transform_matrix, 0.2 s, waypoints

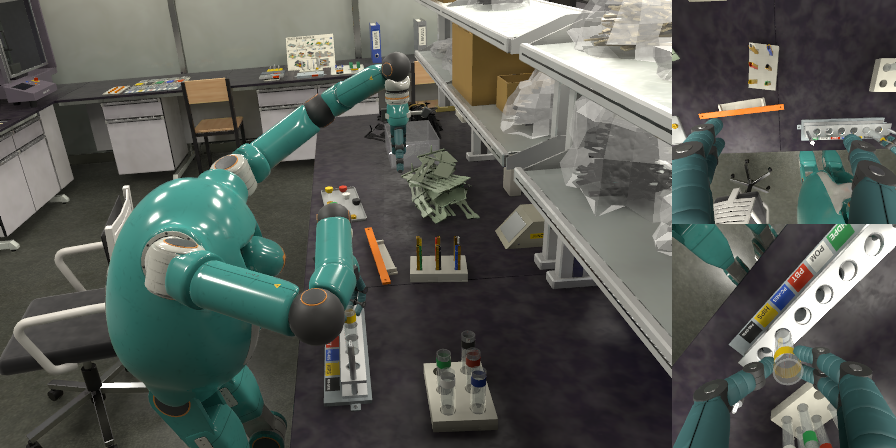R 345 -84 967, 5 3 -100, 62 79 5, 18, tips 0 -17 144, 12 18 145, -12 20 146. L 478 288 1202, 0 -1 -100, 0 -100 1, 126, tips 0 75 145, 12 -74 147, -12 -74 147. Base. Camera 465 -1198 1702, -10 90 -42, 99 8 -8
right matrix: -0.786 0.617 0.045 0.345 0.619 0.785 0.032 -0.084 -0.015 0.053 -0.998 0.967; gripper: 0.018; thumb: 0.000 -0.017 0.144; index: 0.012 0.018 0.145; middle: -0.012 0.020 0.146
left matrix: 1.000 0.000 -0.001 0.478 0.000 -1.000 -0.006 0.288 -0.001 0.006 -1.000 1.202; gripper: 0.126; thumb: 0.000 0.075 0.145; index: 0.012 -0.074 0.147; middle: -0.012 -0.074 0.147
base: 0.000 0.000 0.000

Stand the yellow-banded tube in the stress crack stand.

right matrix: -0.786 0.617 0.045 0.345 0.618 0.785 0.033 -0.084 -0.015 0.053 -0.998 0.946; gripper: 0.004; thumb: 0.000 0.013 0.127; index: 0.012 -0.006 0.135; middle: -0.012 -0.008 0.134
left matrix: 1.000 0.000 -0.001 0.479 0.000 -1.000 -0.006 0.289 -0.001 0.006 -1.000 1.202
